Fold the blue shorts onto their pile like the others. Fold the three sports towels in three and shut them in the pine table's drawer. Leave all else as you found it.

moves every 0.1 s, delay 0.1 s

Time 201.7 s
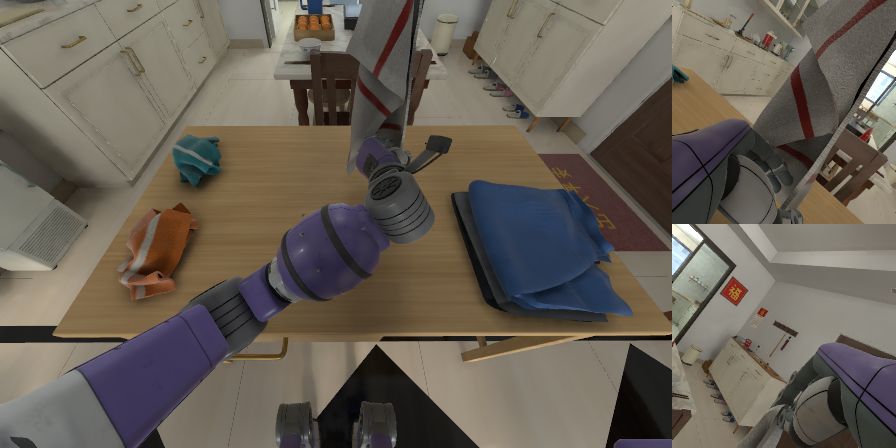C554 R525490362539578548550438560000t514551620i521559626m504550622r488550622e560490294 L532577350560542568575500434025t515473624i521433625m504432625r488433622e462591273 E500554

Lt500499500i500502500m500502500r500501500
Lt500492498i500504499m500502499r500502500
Lt499506502i500498501m500499501r500501500
Lt499501501i500502501m500504501
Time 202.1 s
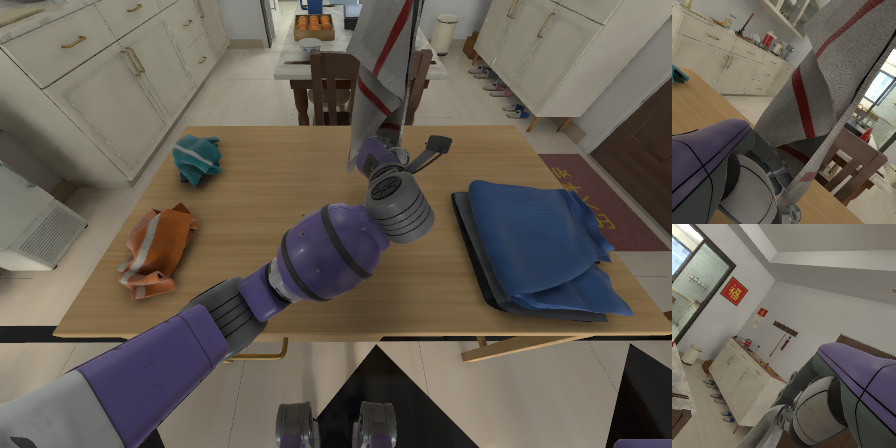C554 R525490362539578548550438560000t514551620i521559626m504550622r488550622e560490294 L532577350560542568575500434016t515466623i521436625m504434624r488436622e462591273 E500554

Lt501490497i500506498m500503499r500502500
Lt500501500i500501500m500501500r500501500
Lt500498500i500502500m500501500r500502500
Lt501491497i500506498m500504499r500504500
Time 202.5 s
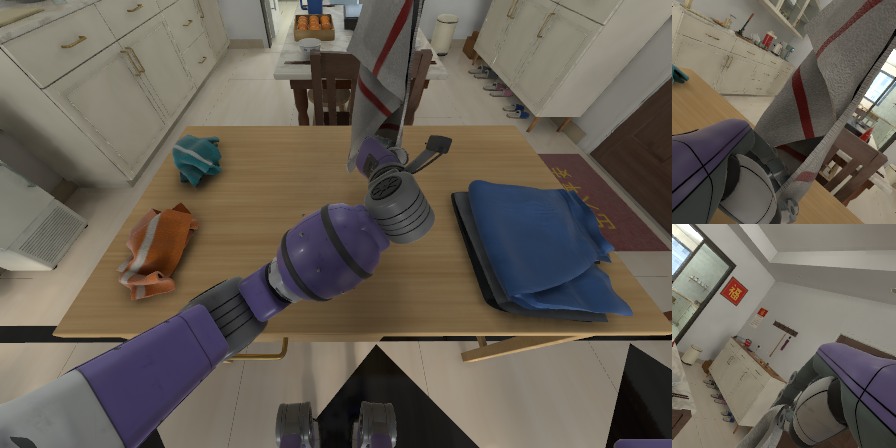C554 R525490362539578548550438560000t514551620i521559626m504550622r488550622e560490294 L532577350560542568575500434011t515464623i521439624m504436625r488438622e462591273 E500554

Lt500501501i500501500m500503500r500502500
Lt500498500i500502500m500501500r500503500
Lt501487495i499508498m500504499r500502500
Lt504470484i499518492m500509496r500503500
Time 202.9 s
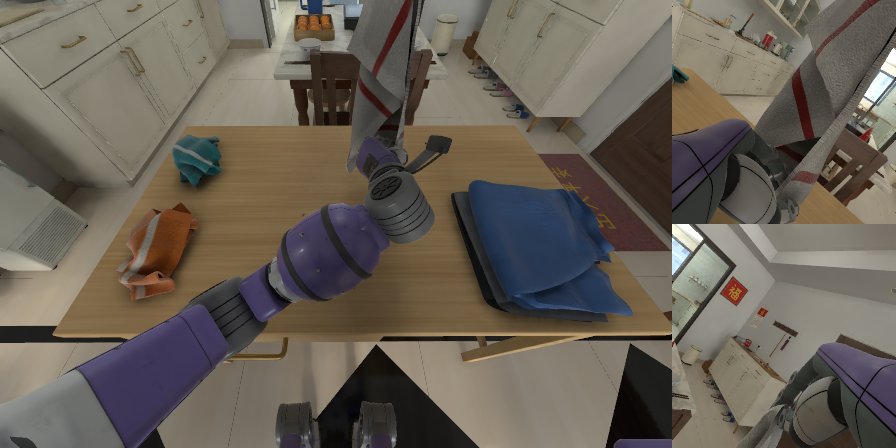C554 R525490362539578548550438560000t514551620i521559626m504550622r488550622e560490294 L532577350560542568575500434007t515462623i521441625m504439625r488441622e462591273 E500554

Lt505466480i499521490m500511495r500503500
Lm500509496
hold
Lt505469482i500522490r500501500
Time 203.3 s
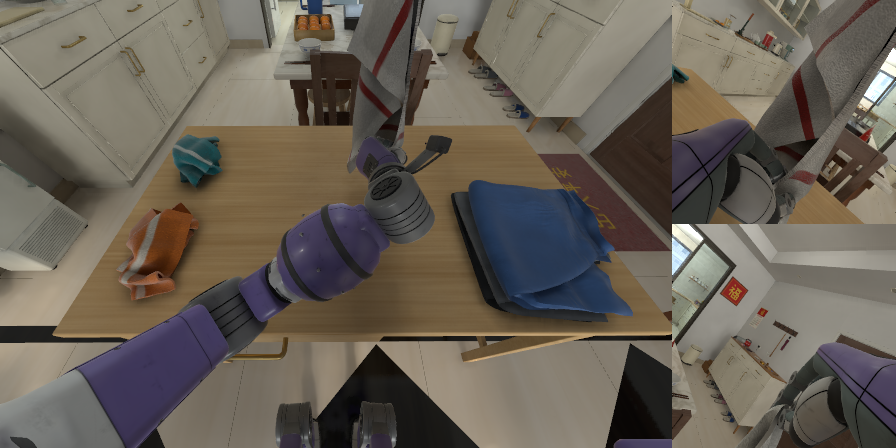C554 R525490362539578548550438560000t514551620i521559626m504550622r488550622e560490294 L532577350560542568575500434000t515456621i520443624m504443623r488444622e462591273 E500554

Lt506469481m501509496r500502500
Lt506468481i500523489
Li501524489m501510496
hold
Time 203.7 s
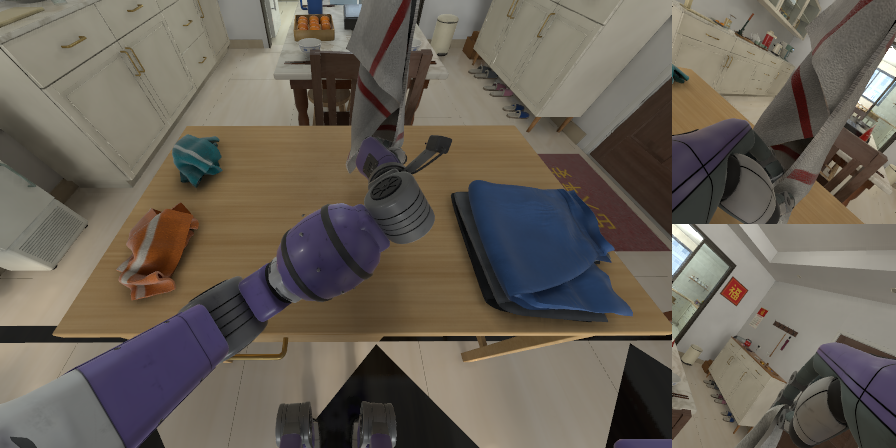C554 R525490362539578548550438560000t514551620i521559626m504550622r488550622e560490294 L532577350560542568575500434000t515456621i520443624m504443623r488446622e462591273 E500554

hold
Lr500501500
Lt505467480
hold
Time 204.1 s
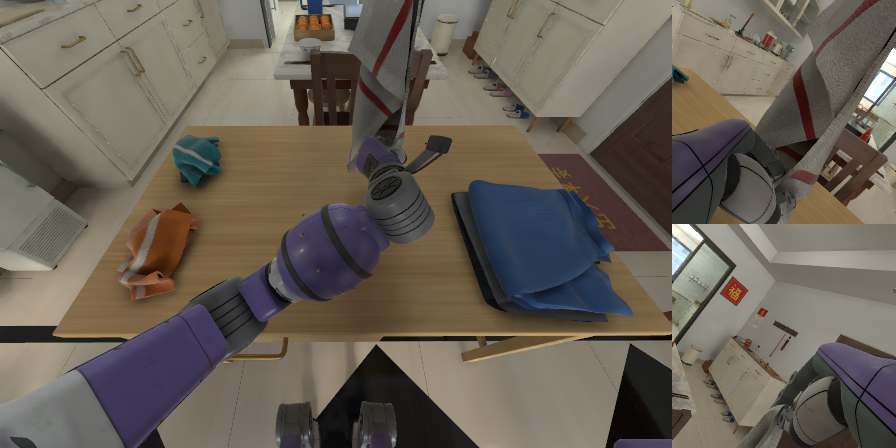C554 R525490362539578548550438560000t514551620i521559626m504550622r488550622e560490294 L532577350560542568575500434000t516456621i521443625m505444624r488447622e462591273 E500554

Li498524489
hold
Li498525488m500511495
Lr500501500
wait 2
R501500500 L499500500
R504502500499498500500 L492499501500502503500
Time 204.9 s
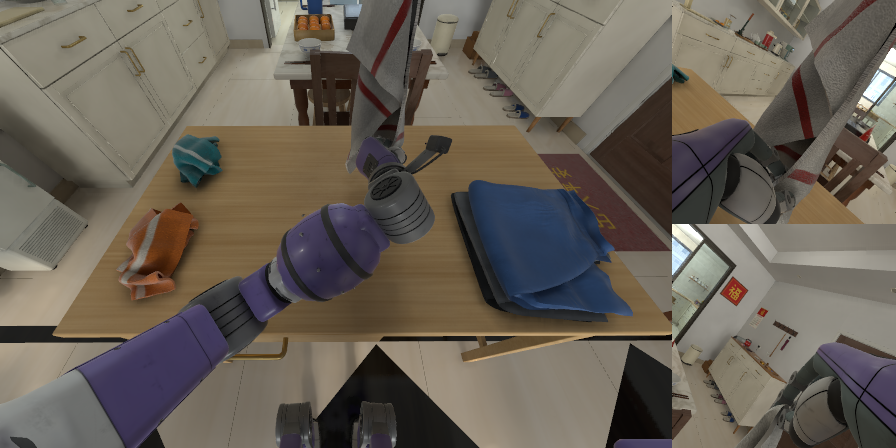C554 R525490362539578548550438560000t514551620i521559626m504550622r488550622e560490294 L532577350560542568575500434000t516455621i521443625m503444624r488448622e462591273 E500554

R508504500498496500500 L483499501500504506500
R513506501497493501500 L472499502499506510500
R516508501496492501500 L466499503499507512500e462496506
R517511501496491501500 L462498504499507513500e457493507
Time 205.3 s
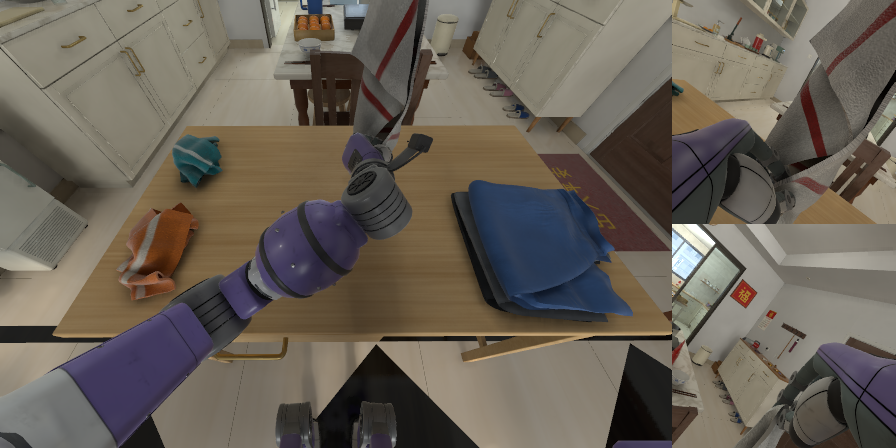C554 R529492362535580548546440565000t514551620i521559626m504550622r488550622e565491294 L525577350560549564570507429000t516455621i521443625m503444624r488448622e455591274 E500554

R516513501496490501500 L462498503499508513500e457491505
R516514501496490501500 L462498503499508514500i498526488e458489503
R515514500496490501500 L464498504499508514500e459486502
R515517500496490501500 L463495505499508514500e460483503
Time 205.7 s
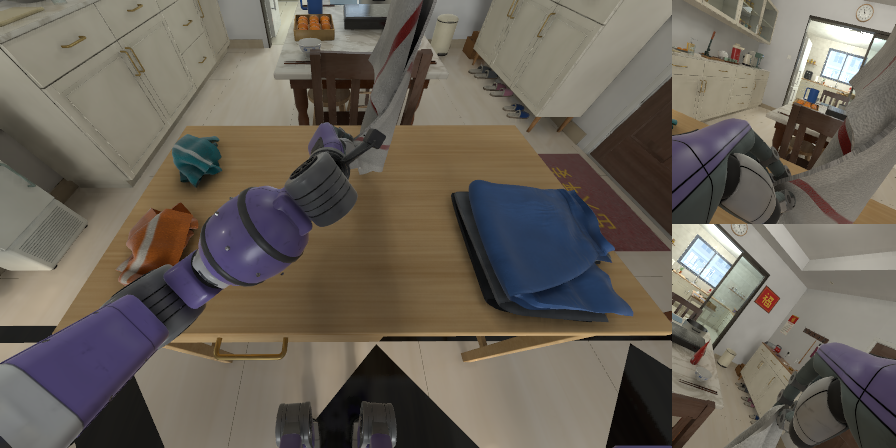C554 R535497362528583548537444574000t514551620i521559626m504550622r488550622e577496292 L509576351556561557559519422000t516455621i521443625m503444624r488448622e438588276 E500554

R514519500496490502500 L465492504499508514500t505467479m501511495e462480503
R514521500496490502500 L465490504499508514500r500501500
R513522499496490501500 L465487505499508514500
R511524500496490501500 L467487505499509514500
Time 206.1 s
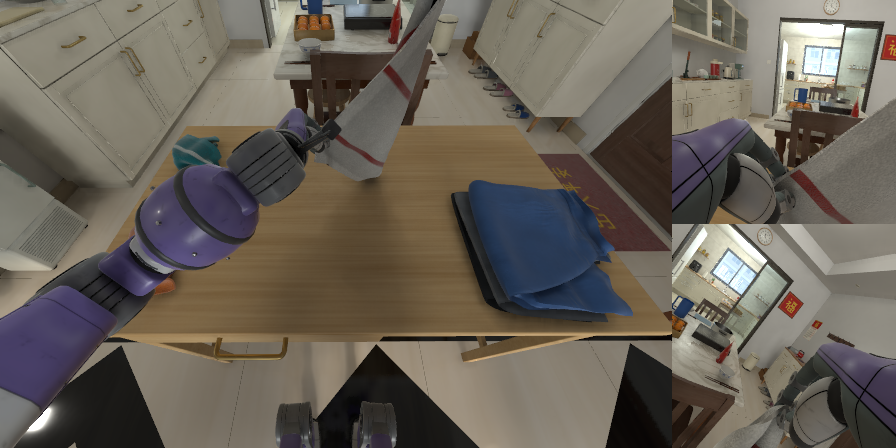C554 R540504362520586547528449581000t514551620i521558626m504550622r488550622e588502289 L496574353550570551548527416000t516455621i521443625m503445624r488448622e422580277 E500554

R509523500496490501500e523514489 L468486505499508514500i498526487
R509525500496489501500 L470485505499508514500
R508526499496489501500 L471484505499508514500
R507529499496490502500 L471483506499508514500e476471500
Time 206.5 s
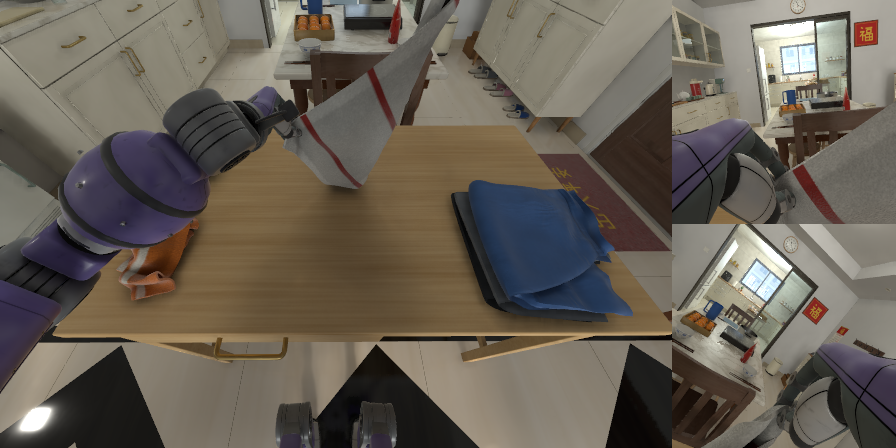C554 R544516362512589545515454588000t514551620i521558626m504550622r488550622e597508285 L481568355539581544529534411000t516455621i522443625m503445624r488449622e410570277 E500554

R506528499496490502500 L473482506499508514500
R504530499496490501500 L474481506498508514500
R502530499496490501500 L477481505498509514500
R500532499496489501500e512514490 L479480505499509514500
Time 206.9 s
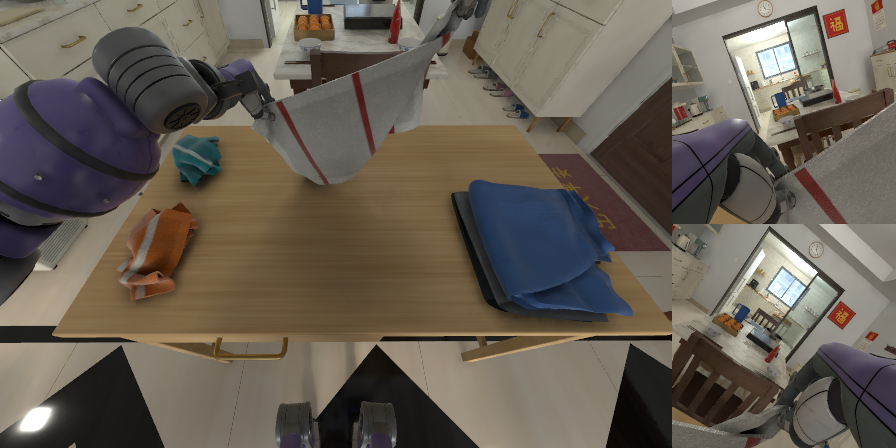C554 R546528361504591541503459591000t514551620i521558626m504550622r488550622e604516281 L470561357527588538511536408000t516455621i522443625m503445624r488449622e402559277 E500554

R500532499496489501500e510512490 L480479506500508514500
R498533499496490501500e511512491 L481478506499508514500
R497532499497490501500 L483479505499508514500
R496528499497492501500 L487482504499506511500
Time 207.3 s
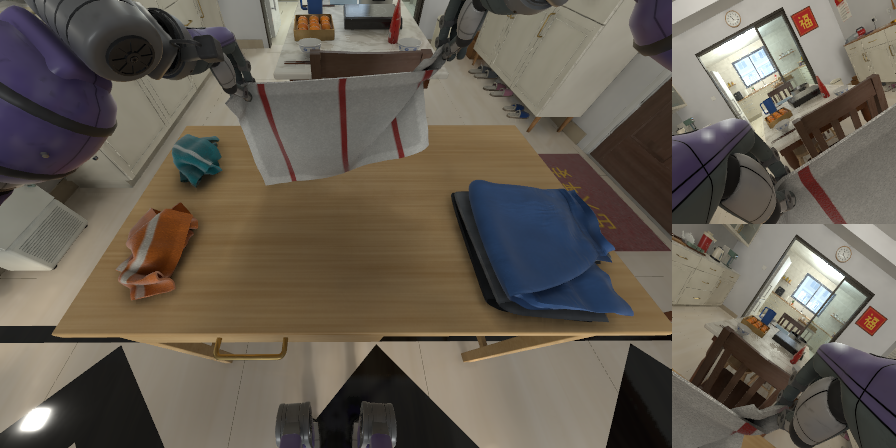C554 R545541361497593536490464593000t514552620i521558626m504550623r488550622e609521277 L461552359513593535493536407000t516454621i522443625m503445624r488449622e398549278 E500554

R497519499498494501500 L491486503500504508500
R498510499 L496493502500503504500
hold
hold
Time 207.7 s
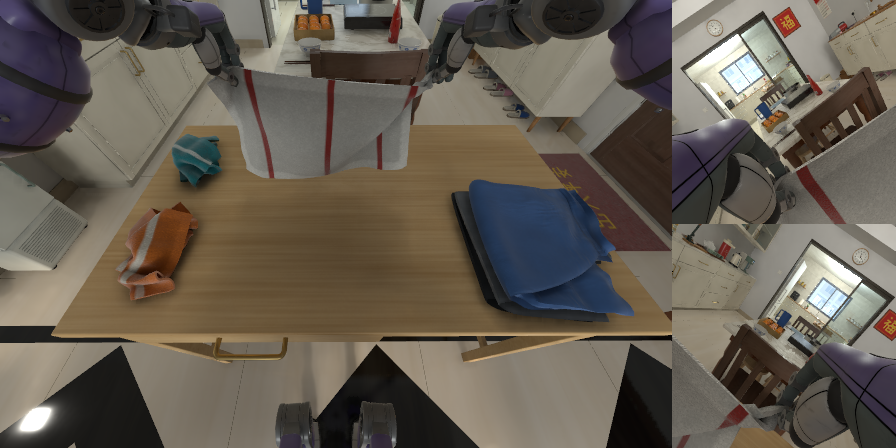C554 R544548360494594534484466593000t514552620i521557626m504550623r488550622e610524276 L458548360506594534484534407000t516454621i522443625m503445624r488449622e398545279 E500554

hold
hold
hold
hold
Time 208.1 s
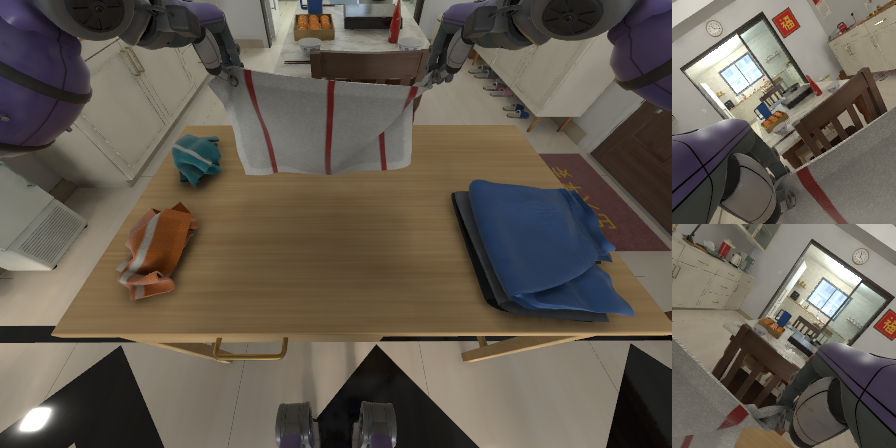C554 R544548360494594534484466593000t514552620i521557626m504550623r488550622e610525276 L458548360506594534484534407000t516454621i522443625m503445624r488449622e398545279 E500554

hold
hold
hold
hold
